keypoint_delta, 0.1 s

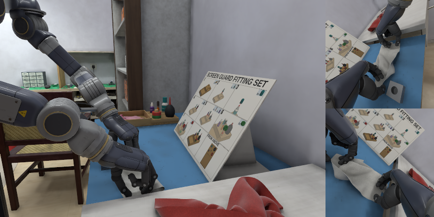R -64 293 425, 11 99 4, 92 -11 37, 19, tips 15 30 124, 23 65 125, 6 64 124, -10 40 65, -21 39 58. L -118 295 576, 3 100 -1, -90 3 44, 16, tips 16 -32 123, 23 -63 125, 6 -64 124, -10 -40 64, -21 -39 58. Base. Camera 310, 0 23 97, 100 0 0

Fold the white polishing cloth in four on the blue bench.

R503503501515499506485502493t501511497i499496499m500495499r500500497l501500497 L502500499510500496490500505t501491498i499505499m500504499r500500497l501499497 B500500500
